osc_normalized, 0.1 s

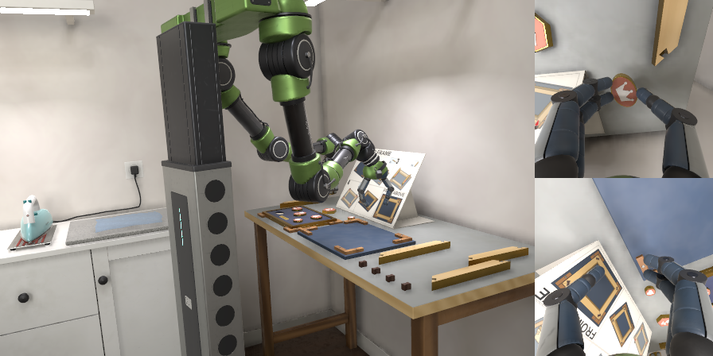R 535 -115 942, 0 1 -100, -84 54 1, 54, tips 0 -36 145, 12 35 146, -12 35 146. L 700 307 911, 0 0 -100, 41 91 0, 32, tips 0 26 145, 12 -24 146, -12 -21 146. Base. Camera -621 -1159 1292, 54 83 -15, 83 -56 -6

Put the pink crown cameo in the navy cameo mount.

[0.000, 0.000, 0.000, 0.000, 0.000, 0.000, 0.14, 0.000, 0.000, 0.000, 0.000, 0.000, 0.000, 0.000, 0.000, 0.000, -0.051, -0.004, 0.008, 0.001, 0.003, 0.187, 0.74, 0.000, 0.000, 0.000, 0.000, 0.000, 0.000, 0.000, 0.000, 0.000, 0.000, 0.000, 0.000]
